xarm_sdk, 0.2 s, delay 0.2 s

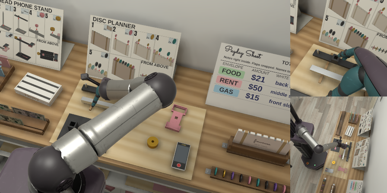R 586 102 125, -7 39 -92, 100 -3 -9, 96, tips 15 -12 123, 24 105 124, 6 106 125, -10 40 66, -21 39 60. Base. Camera -233 -294 1359, 57 13 -81, 27 -96 3
arm.set_servo_cartesian([585.8, 102.4, 124.9, -174.3, -22.7, 86.1])
arm.set_gripper_position(850)
arm.move_thumb(15.0, -12.3, 123.0)
arm.move_index(24.0, 105.4, 124.3)
arm.move_middle(6.1, 106.3, 125.3)
arm.move_ring(-9.6, 40.2, 66.5)
arm.move_little(-20.8, 38.5, 59.9)
base.move(0.0, 0.0, 0.0)

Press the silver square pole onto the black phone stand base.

arm.set_servo_cartesian([603.7, 75.1, 132.7, -179.4, -25.0, 89.7])
arm.move_thumb(14.9, -12.0, 123.1)
arm.move_middle(5.9, 106.3, 125.3)
arm.move_ring(-9.6, 40.3, 66.4)
arm.move_little(-21.1, 38.6, 60.7)
